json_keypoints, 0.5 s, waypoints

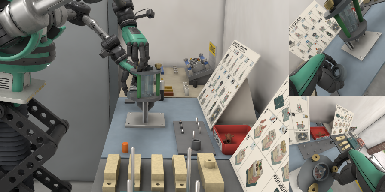R 435 -20 216, -1 1 -100, 46 -89 -1, 13, tips 12 30 124, 24 58 125, 8 57 125, -10 43 56, -22 41 51. L 410 184 64, 1 1 -100, -93 36 0, 33, tips 15 -16 124, 15 -81 125, 6 -45 63, -10 -42 56, -22 -42 51. Base. Camera 455 -1382 475, 0 97 -26, 100 0 1
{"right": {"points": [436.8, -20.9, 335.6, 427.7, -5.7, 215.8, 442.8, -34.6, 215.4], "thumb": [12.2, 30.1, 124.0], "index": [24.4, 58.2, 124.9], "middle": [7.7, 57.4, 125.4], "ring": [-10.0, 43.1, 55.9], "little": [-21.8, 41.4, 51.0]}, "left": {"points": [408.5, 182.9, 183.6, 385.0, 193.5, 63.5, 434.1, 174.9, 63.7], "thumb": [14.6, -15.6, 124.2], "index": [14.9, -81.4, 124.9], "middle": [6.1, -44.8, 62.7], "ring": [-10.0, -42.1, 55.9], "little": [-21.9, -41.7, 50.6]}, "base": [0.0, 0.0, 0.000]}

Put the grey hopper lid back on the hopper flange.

{"right": {"points": [438.1, -20.0, 335.9, 427.4, -1.6, 216.1, 445.7, -36.5, 215.6], "thumb": [11.9, 27.3, 123.9], "index": [24.5, 61.0, 125.1], "middle": [7.3, 60.8, 125.8], "ring": [-9.9, 42.1, 55.9], "little": [-21.3, 41.3, 51.2]}, "left": {"points": [408.8, 183.4, 183.4, 392.4, 191.2, 63.4, 427.4, 177.9, 63.5], "thumb": [19.6, -59.6, 109.2], "index": [21.6, -30.9, 105.3], "middle": [6.1, -44.9, 62.6], "ring": [-10.1, -42.3, 55.8], "little": [-21.5, -41.7, 50.5]}, "base": [0.0, 0.2, 0.000]}
